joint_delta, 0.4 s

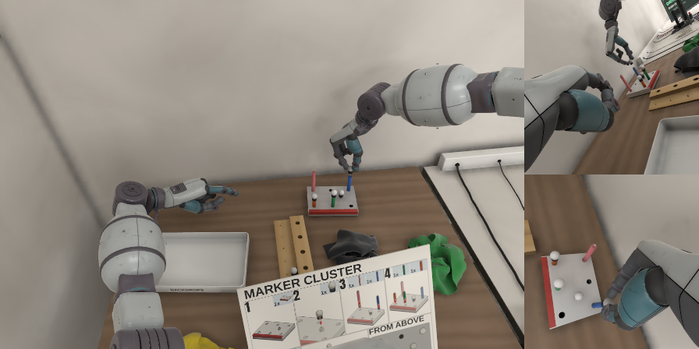R joints 103 30 -116 63 100 -44 0, 861 -203 138, -22 -16 -96, 82 50 -28, 3, tips 22 41 153, 24 73 155, 9 56 78. L joints 55 26 -16 54 96 -77 -83, 823 250 120, 16 -47 -87, -27 83 -49, 0, tips 44 -96 117, 40 -136 150, 8 -50 80. Torso joints 531. Base. Camera 28 240 931, 73 -14 -66, -24 -97 -6

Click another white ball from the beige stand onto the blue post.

R494497498491499508496497t502513496i502488496m500500500 L501501500503500500502500t500500500i500500500m500500500 B500500500
